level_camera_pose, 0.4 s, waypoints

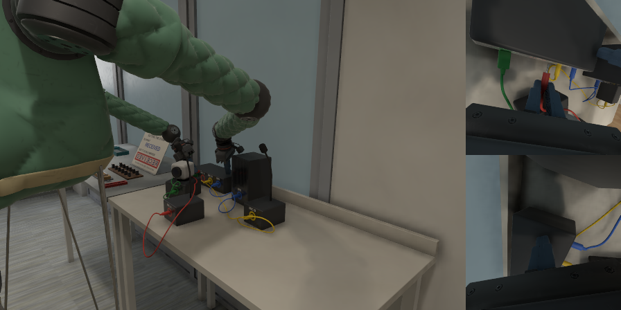R -21 443 1481, 11 96 27, -37 29 -88, 0. L -182 457 1525, 52 82 -22, 55 -52 -65, 11. Base. Camera 539, 0 24 97, 100 0 0
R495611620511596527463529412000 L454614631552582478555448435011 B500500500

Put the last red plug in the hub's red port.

R495613620511596527463529412000 L455623631552582479555448435000
